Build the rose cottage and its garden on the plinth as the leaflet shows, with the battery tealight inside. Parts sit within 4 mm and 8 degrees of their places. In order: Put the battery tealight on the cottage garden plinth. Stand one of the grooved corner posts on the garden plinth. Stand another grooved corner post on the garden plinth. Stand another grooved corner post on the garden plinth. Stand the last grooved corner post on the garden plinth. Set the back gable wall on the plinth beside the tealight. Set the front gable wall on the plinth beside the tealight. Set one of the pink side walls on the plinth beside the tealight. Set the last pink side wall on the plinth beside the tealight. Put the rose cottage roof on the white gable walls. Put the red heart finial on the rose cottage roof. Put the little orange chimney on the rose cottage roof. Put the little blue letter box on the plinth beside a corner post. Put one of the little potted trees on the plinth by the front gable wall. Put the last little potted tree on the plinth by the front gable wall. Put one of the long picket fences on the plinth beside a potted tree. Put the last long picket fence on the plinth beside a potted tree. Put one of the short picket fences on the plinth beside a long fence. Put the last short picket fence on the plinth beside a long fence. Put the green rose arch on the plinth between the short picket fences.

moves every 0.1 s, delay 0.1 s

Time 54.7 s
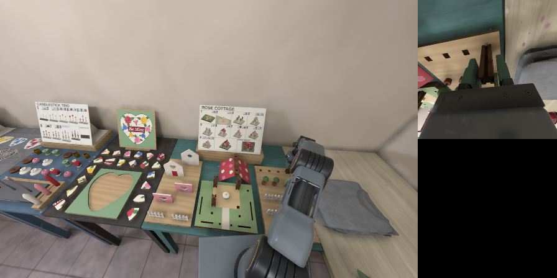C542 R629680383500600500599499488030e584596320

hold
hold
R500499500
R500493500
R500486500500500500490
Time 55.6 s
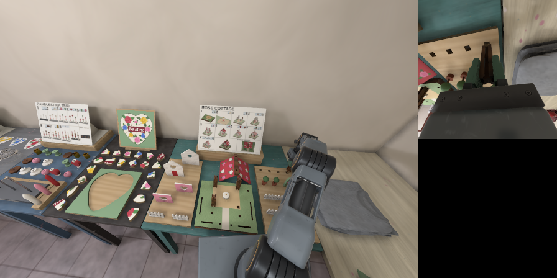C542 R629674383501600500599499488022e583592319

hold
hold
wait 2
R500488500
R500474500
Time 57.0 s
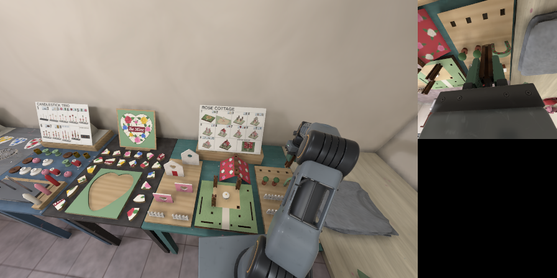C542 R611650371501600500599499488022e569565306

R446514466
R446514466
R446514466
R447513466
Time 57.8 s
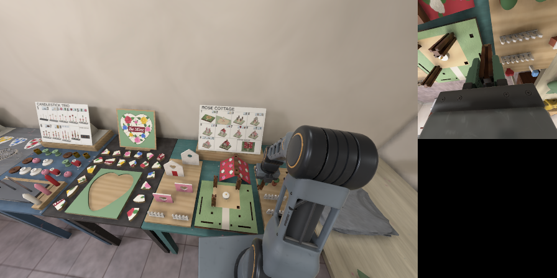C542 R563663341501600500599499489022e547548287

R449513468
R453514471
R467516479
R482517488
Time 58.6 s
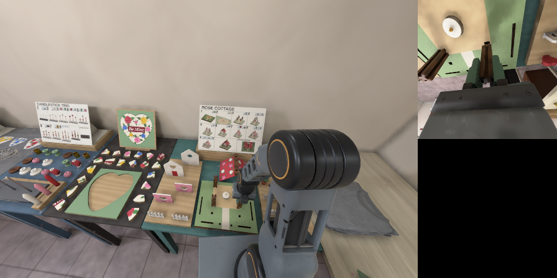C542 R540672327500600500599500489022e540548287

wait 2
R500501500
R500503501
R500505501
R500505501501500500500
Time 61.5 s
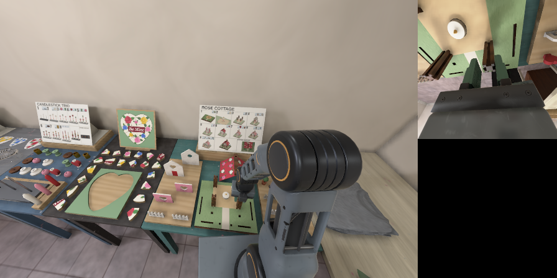C542 R538669329500600501599500484026e540547286

R461485534500525500500
R457490538500527500500
R455490538500528501500
R455490538500528501500
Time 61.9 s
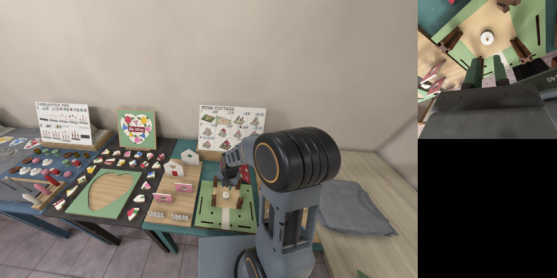C542 R522663343501600501587499451026e535548288

R456490538500528501500
R456490538500528501500
R456490538500528501500
R455490538500528500500
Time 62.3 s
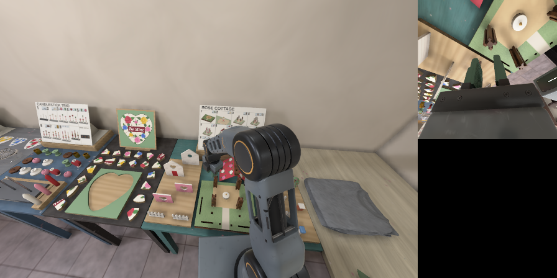C542 R504658359501600500560500420026e527553296

R455490539501528500500
R456490538501529501500
R457490538501528501500
R459491536500527501500
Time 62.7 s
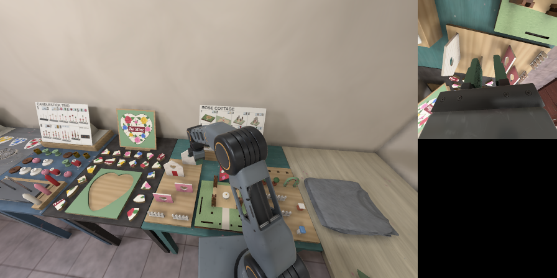C542 R485654375501600501523500403026e518562306

R462492533500524500500
R470494525500519500500
R480496517501513501500
R490498509501507501500
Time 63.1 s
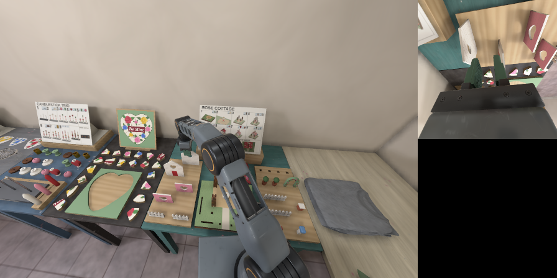C542 R471650387501600500492500400026e510576315

hold
hold
hold
hold
hold
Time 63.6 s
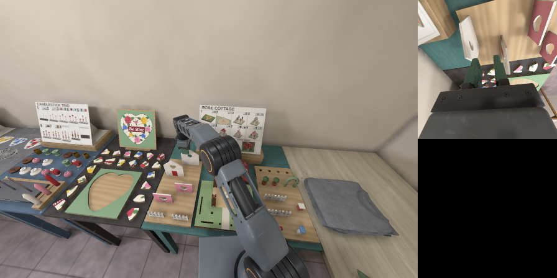C542 R469650389501600501488501401026e508579317

R502505510
R503510520
R504516528499499500500
R504519528
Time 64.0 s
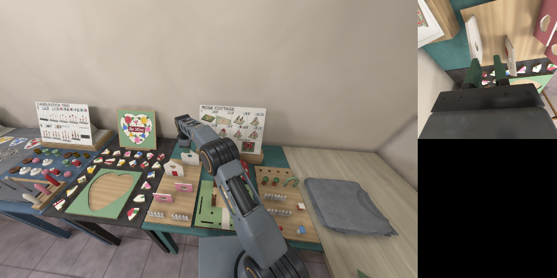C542 R470653394501600500488501401026e508583319

R504524520
R502528510500500500474
R500527503
R500522501
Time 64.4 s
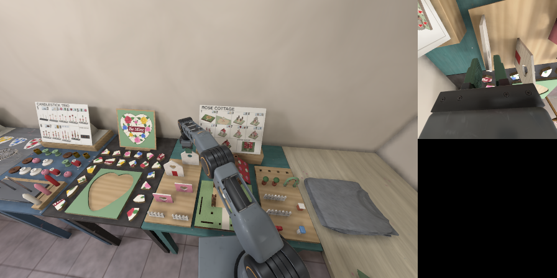C542 R471663401501600499489500401025e507597326

R500513500
hold
hold
hold
hold
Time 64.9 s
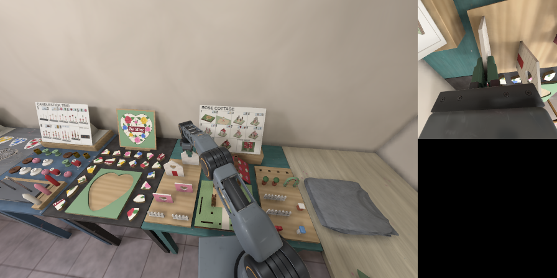C542 R471667401501600500489500401006e507600327

R500500500
R500494500
R500487500
R500482500
R500483500
R500490500
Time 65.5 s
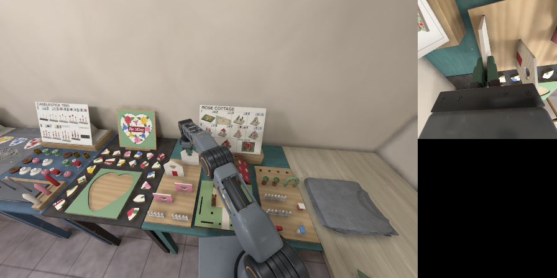C542 R471663401501600500489500401006e507598326

hold
R500500500
hold
R501499499
R507496495
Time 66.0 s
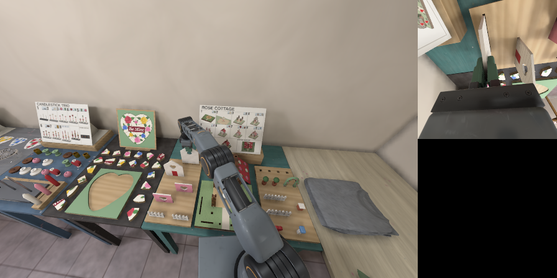C542 R471661401501600500489500401006e507597326

R515492489
R526485480
R535481473
R540479468
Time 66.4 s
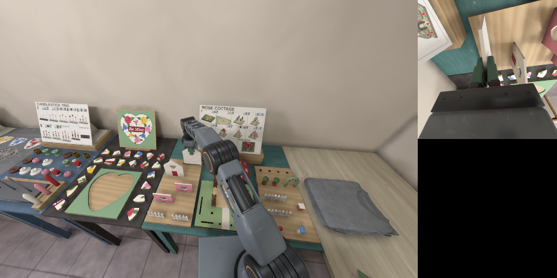C542 R477658397501600500489500401006e511585322

R542479466500500500500
R542478466
R542477466
R542477467
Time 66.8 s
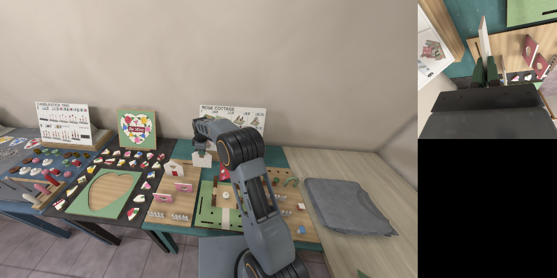C542 R494649383500600501489501401006e521565310

R542478467
R542478467
R542478467
R540479468
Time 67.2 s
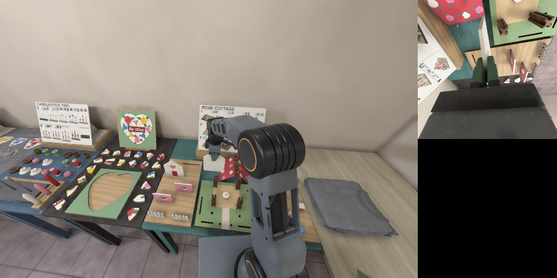C542 R511640369500600501489501401006e531552295

R536483472
R525494480
R515504489
R506506496500500499500
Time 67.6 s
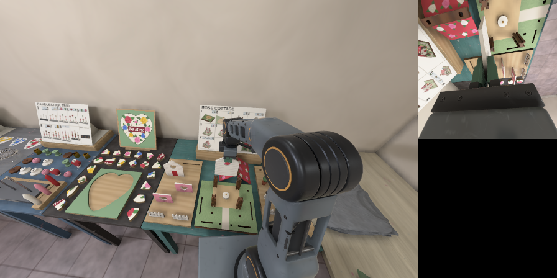C542 R525634357500600501489501401006e537546283

hold
R500500500
hold
hold
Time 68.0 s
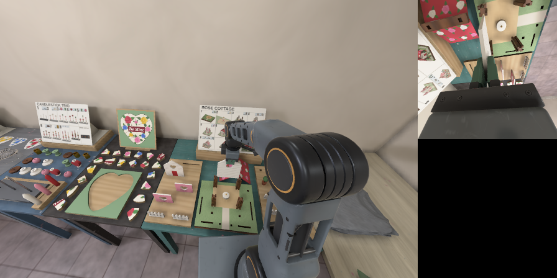C542 R527635356501600501489501401006e537546282

hold
R500500500
R500502501
R501505501499500500500
R501506500
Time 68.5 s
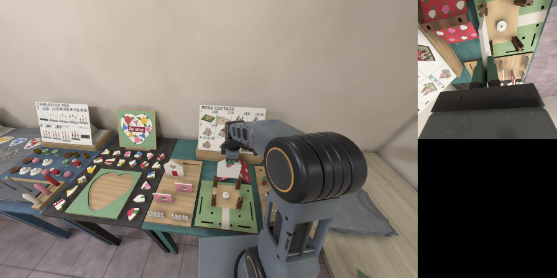C542 R527636356501600500489501401006e537546282

R501506500
R500505500
R500505500
R500504500
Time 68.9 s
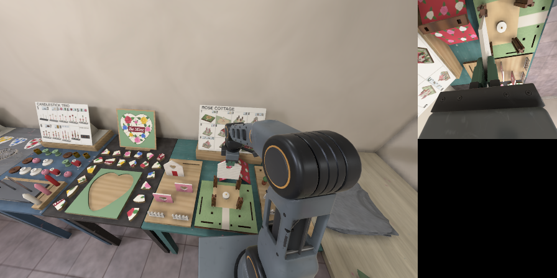C542 R527639356501600500489500401006e537547284

hold
hold
R500501500
R500508500
R500516500
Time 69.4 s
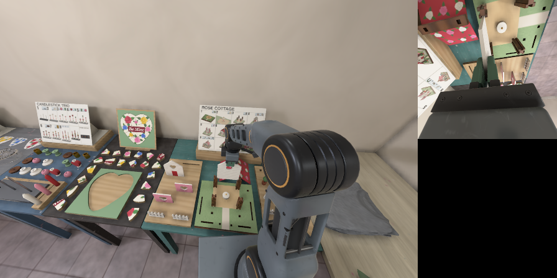C542 R527640356501600500489500401006e537547284

R500522500
R500525500
R500526500
R500526500
